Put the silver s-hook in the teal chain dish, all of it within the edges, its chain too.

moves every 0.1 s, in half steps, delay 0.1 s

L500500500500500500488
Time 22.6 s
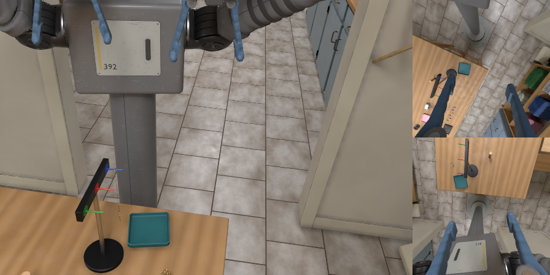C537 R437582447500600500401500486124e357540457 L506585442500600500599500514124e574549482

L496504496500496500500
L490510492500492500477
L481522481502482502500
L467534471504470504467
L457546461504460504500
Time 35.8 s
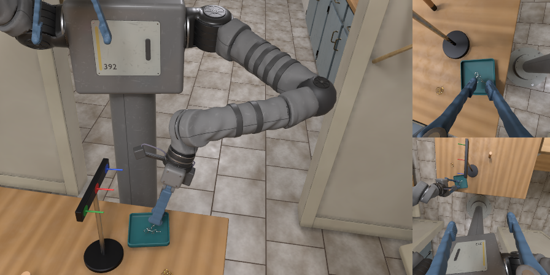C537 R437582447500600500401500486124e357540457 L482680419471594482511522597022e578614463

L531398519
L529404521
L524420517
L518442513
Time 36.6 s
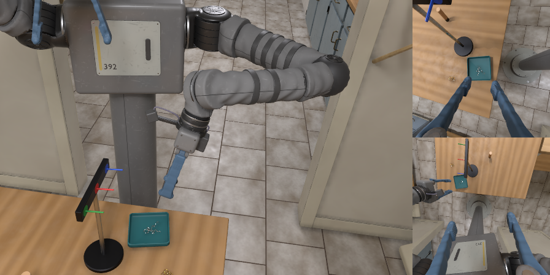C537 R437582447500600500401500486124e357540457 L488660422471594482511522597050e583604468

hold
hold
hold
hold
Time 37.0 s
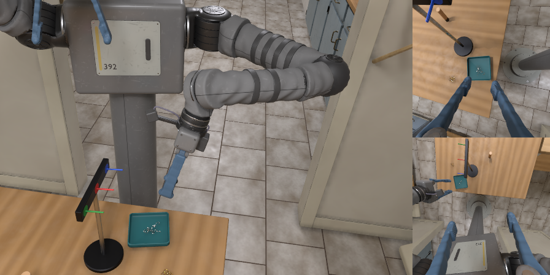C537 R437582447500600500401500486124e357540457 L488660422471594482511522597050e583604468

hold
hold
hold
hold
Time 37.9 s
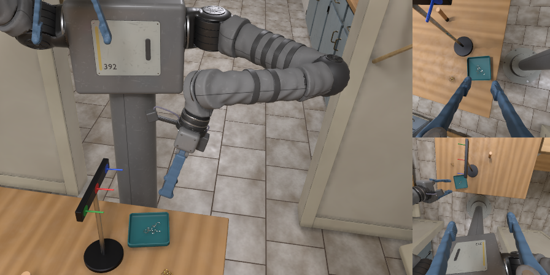C537 R437582447500600500401500486124e357540457 L488660422471594482511522597050e583604468

hold
hold
hold
hold
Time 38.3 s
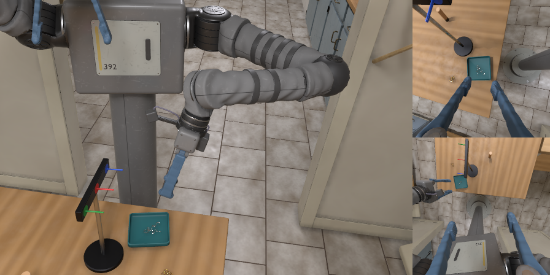C537 R437582447500600500401500486124e357540457 L488660422471594482511522597050e583604468

hold
hold
hold
hold
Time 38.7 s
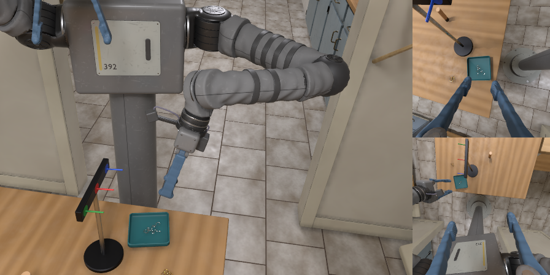C537 R437582447500600500401500486124e357540457 L488660422471594482511522597050e583604468

done
